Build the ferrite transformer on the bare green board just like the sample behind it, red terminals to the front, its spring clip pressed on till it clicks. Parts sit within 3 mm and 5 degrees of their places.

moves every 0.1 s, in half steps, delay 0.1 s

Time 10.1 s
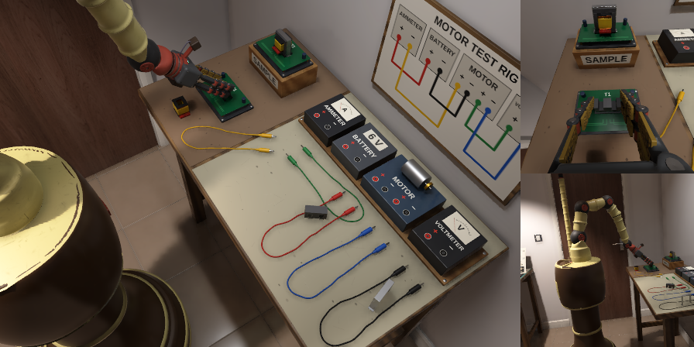C555 R469735494561570536552499414054e402592430

R499498496
R499502496
R500504498
R500506498
R500506498
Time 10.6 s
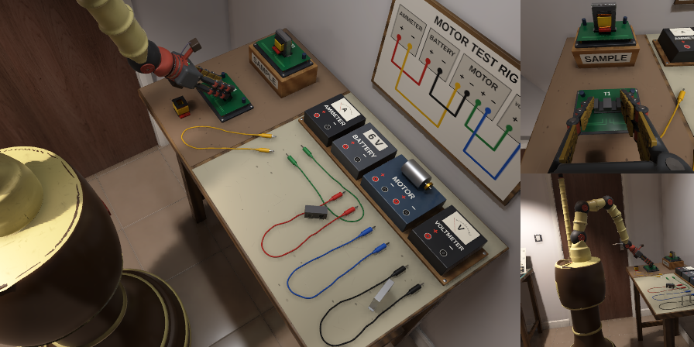C555 R469736494561570536552499414054e403593431

R501506496
hold
hold
R500496498
hold
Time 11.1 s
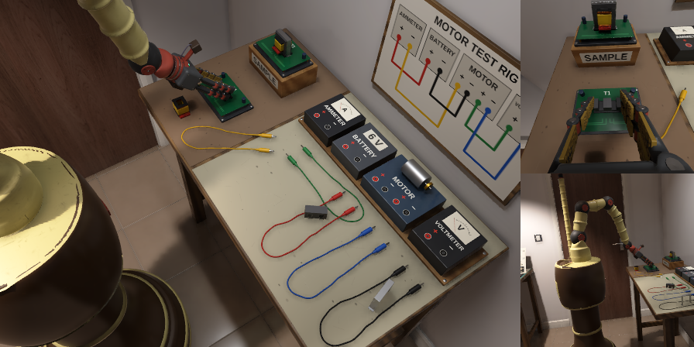C555 R469737494561570537552500414054e403594431

hold
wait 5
R500496498500500500516
hold
hold
hold
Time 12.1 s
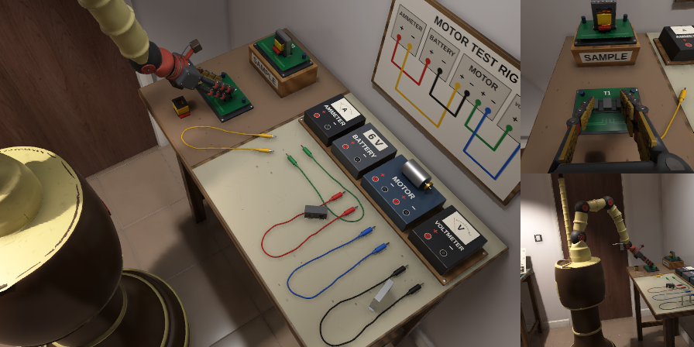C555 R469737494561571536552499414054e403593431

hold
R499498496
hold
hold
hold
hold
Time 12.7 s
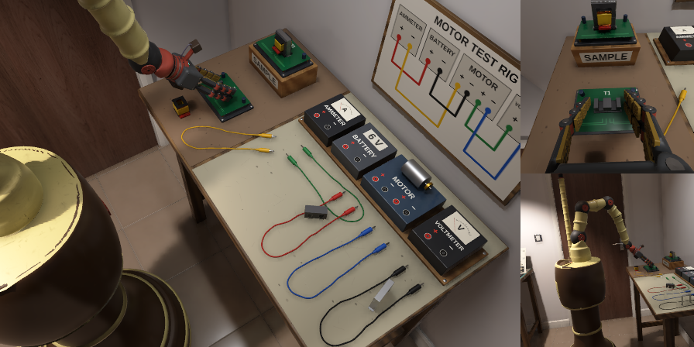C555 R469737494561570536552499414070e403594431

R493484493502500500487
R486472489500498502500
R480468486496488507500
R481472484491476515500
R480482480486466520500
R480488480484460521500
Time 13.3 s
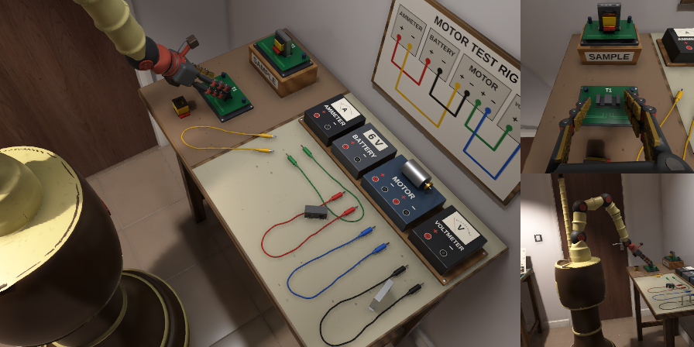C555 R465732491552576540561500421070e402586422

R482492478482464519500
R488492479485472513500
R489494484490478508500
R487494485493480507500
R488494487493482507500
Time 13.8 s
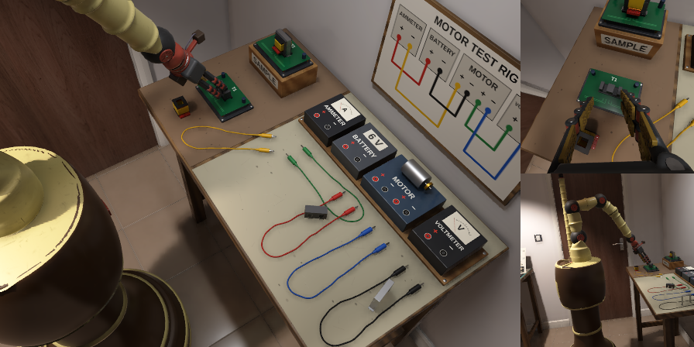C555 R462731487531586541580499440057e394593405

R490496490493480507500
R485498483491468506500
R476492475491456506500e502510482
R471490470495450505500e509500487
R473492470500448502500
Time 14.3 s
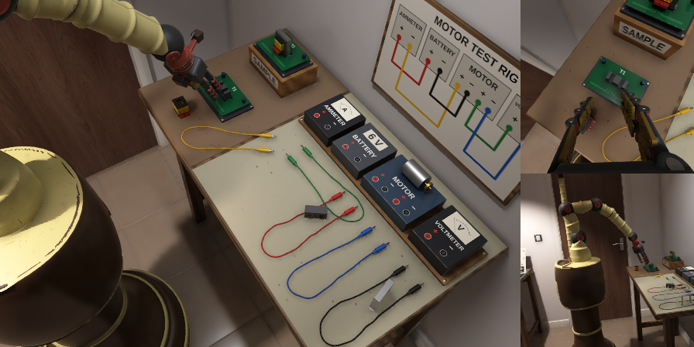C555 R458730483518590540592499461057e393596400

R473496472504448501500
R473496472510448500500
R473494472518448502500
R473496472524448503500
R473496474527448505500
